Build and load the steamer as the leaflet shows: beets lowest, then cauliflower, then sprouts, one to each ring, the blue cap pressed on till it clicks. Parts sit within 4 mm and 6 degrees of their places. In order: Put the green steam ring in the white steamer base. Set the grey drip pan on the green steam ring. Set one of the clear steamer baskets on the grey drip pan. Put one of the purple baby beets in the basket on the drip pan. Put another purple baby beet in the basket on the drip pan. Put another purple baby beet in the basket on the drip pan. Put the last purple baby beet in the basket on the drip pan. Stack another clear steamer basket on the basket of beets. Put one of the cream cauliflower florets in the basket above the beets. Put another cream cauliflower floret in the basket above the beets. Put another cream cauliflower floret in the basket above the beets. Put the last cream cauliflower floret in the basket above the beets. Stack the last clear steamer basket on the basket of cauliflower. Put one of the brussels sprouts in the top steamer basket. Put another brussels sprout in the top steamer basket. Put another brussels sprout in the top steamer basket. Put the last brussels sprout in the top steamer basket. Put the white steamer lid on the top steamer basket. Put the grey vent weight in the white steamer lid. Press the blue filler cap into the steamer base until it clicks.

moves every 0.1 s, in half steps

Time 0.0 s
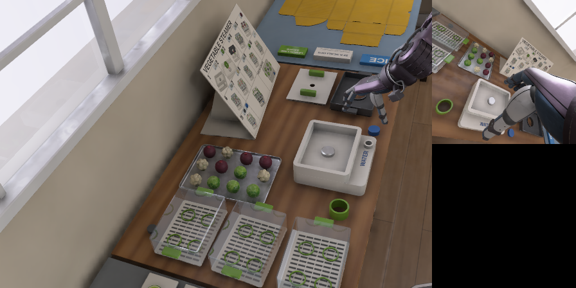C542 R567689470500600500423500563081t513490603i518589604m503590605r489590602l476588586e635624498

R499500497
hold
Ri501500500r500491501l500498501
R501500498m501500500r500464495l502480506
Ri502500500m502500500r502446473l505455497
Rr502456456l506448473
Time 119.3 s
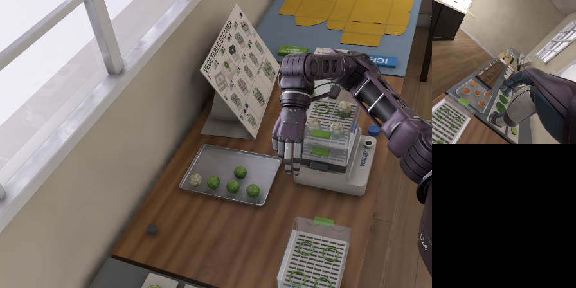C542 R521683424496596472469472409045t513511604i520568605m505568605r492534556l482533550e568682503

B516549499
B514544499
B513538499
B511532499
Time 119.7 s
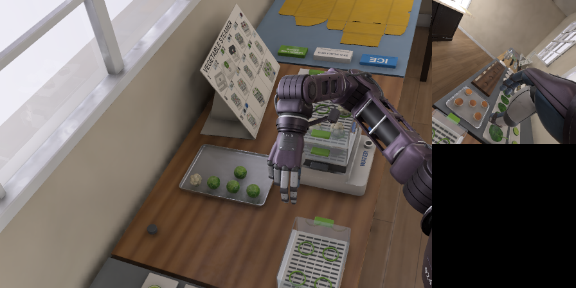C542 R518683407496596472469472409045t513511604i520568605m505568605r492534556l482533550e564682483

B508524500
B505517500
B503510500
hold
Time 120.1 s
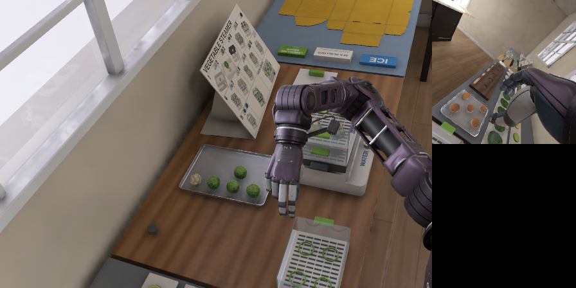C542 R517683400496596472469472409045t513511604i520568605m505568605r492534556l482533550e563682475

hold
hold
hold
hold
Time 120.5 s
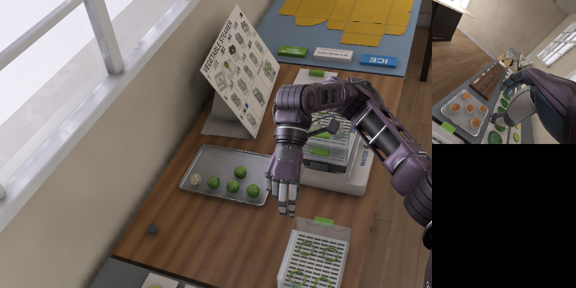C542 R517683400496596472469472409045t513511604i520568605m505568605r492534556l482533550e562682475

R477506507502514501500
R451514522503528503500
R428522534504540506500
R416528537506546507500
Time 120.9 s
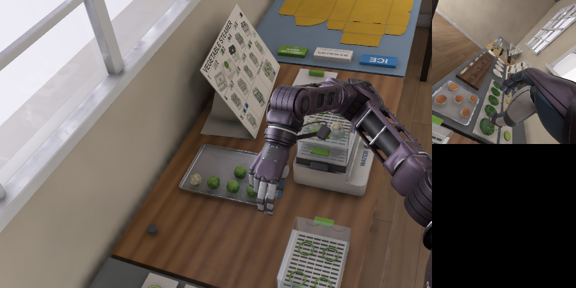C542 R505686406488596476451473417045t513511604i520568605m505568605r492534556l482533550e563683475

R410530541508552506500
R411530544508552506500
R414534547508554506500
R416538553509554504500
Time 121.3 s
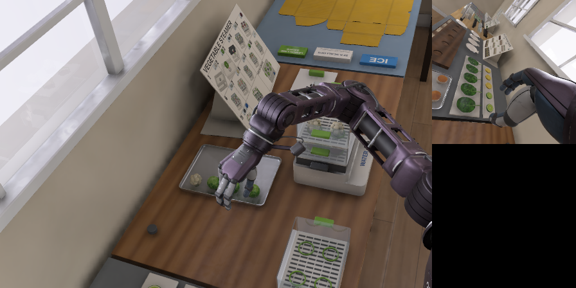C542 R487693416478597487425475439045t513511604i520568605m505568605r492534556l482532550e561684474

R420542557510556502500
R426542559511556505500
R431546562512554503500
R437548564510554502500e478500490
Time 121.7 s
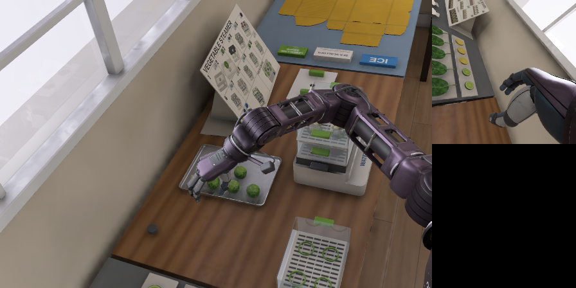C542 R473701427475597501409477466045t513511604i520568605m505568605r492534556l482532550e556684473

R441554570511556500500e478500490
R448554573511554500500
R455558578512554499500
R461560579510552498500
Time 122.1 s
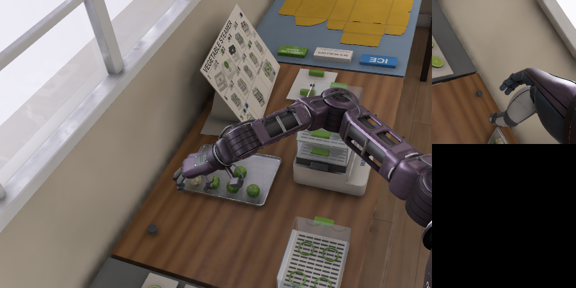C542 R461714445481596518402479505045t513511604i520568605m505568605r492534556l482532550e551685470

R467560580510550498500
R473562582508550497500
R481562583508548497500
R487562584508546497500
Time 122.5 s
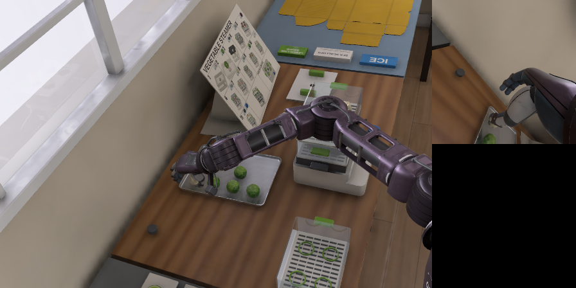C542 R456727463491596528409481537045t513511604i520568605m505568605r492534556l482532550e545688467

R489564585509544495500e470514478
R492564584507544494500e465514476
R493564586507544494500e457518468
R494562583504542495500
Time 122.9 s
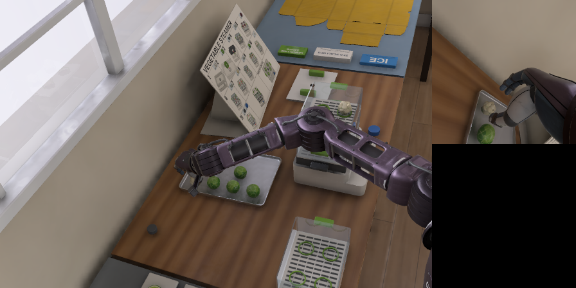C542 R454740481505594533424482563045t513511604i520568605m505568605r492534556l482532550e538691462

R495554572504536495500
R497542557504530495500
R499524532503518497500
hold
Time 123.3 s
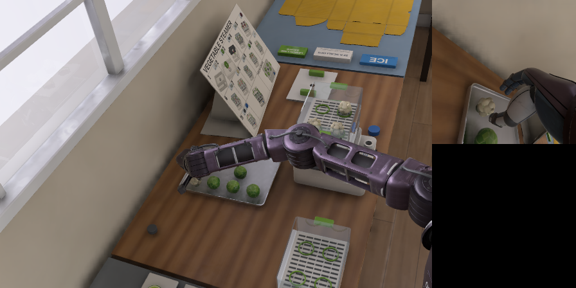C542 R453748491513594532435483575045t513511604i520568605m505568605r492534556l482532550e530696454

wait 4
R503498499
hold
hold
hold
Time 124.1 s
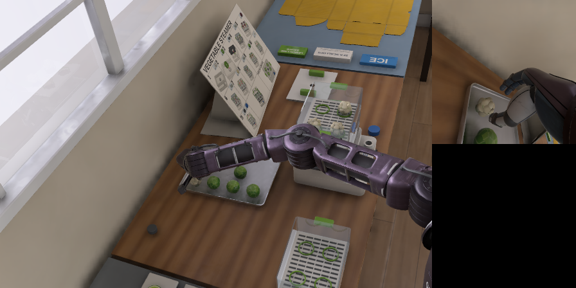C542 R453748491513594533436483575045t513511604i520568605m505568605r492534556l482532550e530696454

R504518500500504500500
R505536502500506500500
R504544502
R502536501501502503500
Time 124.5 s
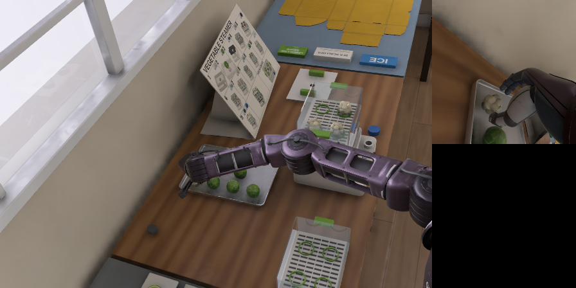C542 R454754492514594532438483576045t513511604i520568605m505568605r492534556l482532550e528700452

R503520499
R503506499
hold
hold
Rt500505500i500495500m500494500
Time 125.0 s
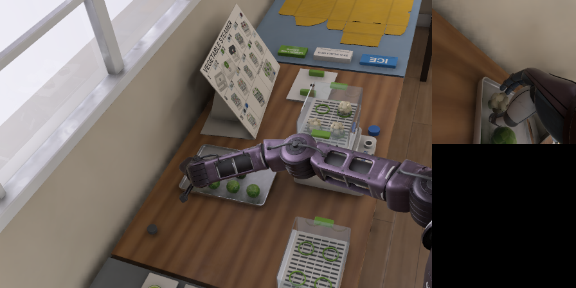C542 R453757492513594533438482577045t513511604i520568605m505568605r492534556l482532550e528702451

Rm500490500
Rt500505500i500495500m500495500
Rt500504500i500495500m500495500
Rt500499500i500495500m500500499
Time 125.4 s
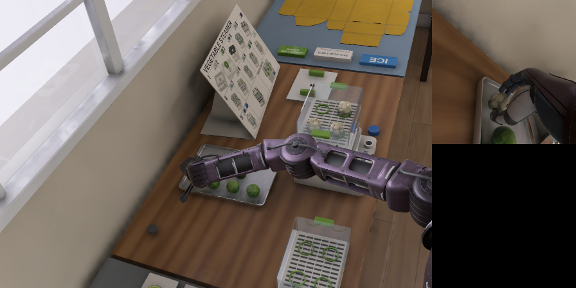C542 R453757492513594533438482577035t513515605i520563605m505562605r492534556l482532550e528702451

Rt500502500i500499500m500498500
Rt500507499i499499500m500497499r500500499l500500499
Rt501512498i499498499m500495499r500500497l500500498
Rt500509499m500496499
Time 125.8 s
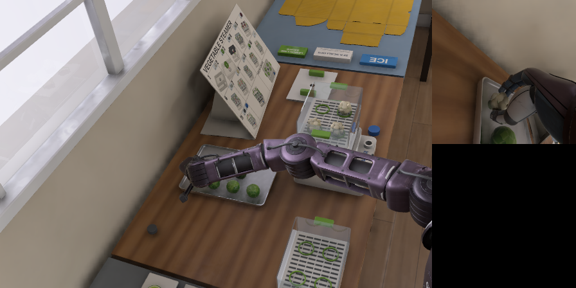C542 R453757492513594533438482577033t513516605i520561605m505561605r492534554l482533549e528702451

Rt500509498i500495499m500494498l501500498
Rr500500498l501501498
Rm500493498r500500498
Rt500510499r500500498l500500498
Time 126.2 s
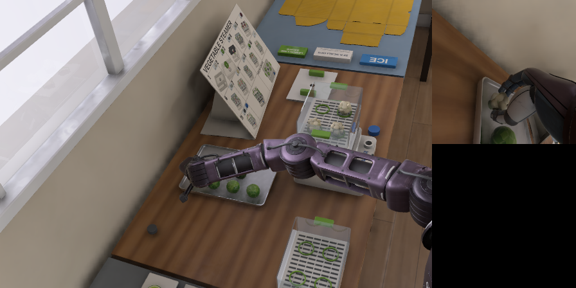C542 R453757492513594533438482577032t513516604i520560605m506560605r492534552l483533547e528702451

R502494495500498500500r500500498l500500498
R502472486500488500500r499500498
R504444476500476500500t501511498r499500498l500500498
R505420463500462500500t501512498l500501499
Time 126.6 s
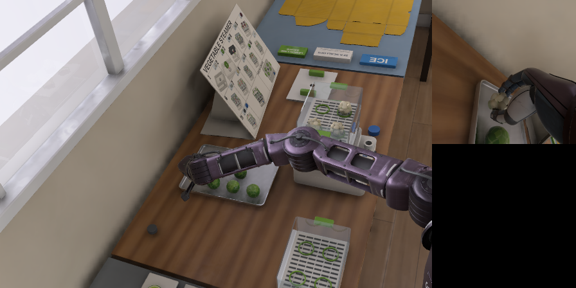C542 R453752490511594534432482571031t513516605i520560605m506560605r492533549l482533545e532698456

R506408457500456500500t501513497i499495499r500501498l500501499e552452551
R505402454500452500500m499493498
R503398453498452499500l500501499
R503400453498452499500r500501499
